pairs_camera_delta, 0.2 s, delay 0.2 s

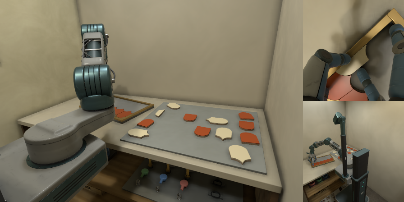R -331 -16 1149, -11 89 44, 78 36 -52, 25, tips 0 -21 157, 98 0 155, 0 23 157, -97 0 156. Base. Camera 379, -5 -94 -33

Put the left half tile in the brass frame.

position x=+0 y=+0 z=+0 rotation rx=+0.1 ry=+0.0 rz=-0.1 grip=+8 thumb thumb_x=+0 thumb_y=-4 thumb_z=+0 index index_x=+2 index_y=+0 index_z=-1 middle middle_x=+0 middle_y=+3 middle_z=+0 ring ring_x=-2 ring_y=+0 ring_z=-1 | base forward=+0 left=+0 turn_left=+0.0
